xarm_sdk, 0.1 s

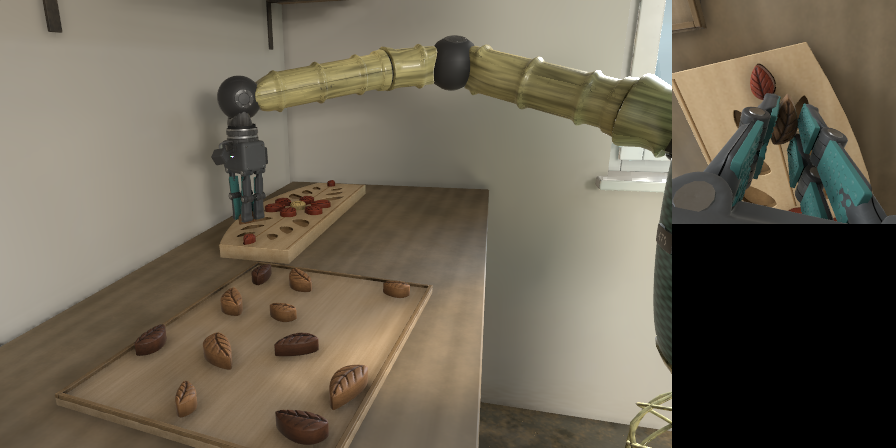R 918 -189 85, -1 1 -100, 85 -52 -1, 20. Base. Camera 465 766 362, 25 -92 -29, -97 -26 -2
arm.set_servo_cartesian([917.6, -188.6, 84.8, -179.4, -0.2, 58.4])
arm.set_gripper_position(152)
base.move(0.0, 0.0, 0.0)

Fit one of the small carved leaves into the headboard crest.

arm.set_servo_cartesian([933.0, -203.0, 76.4, -179.9, -0.3, 55.4])
arm.set_gripper_position(78)
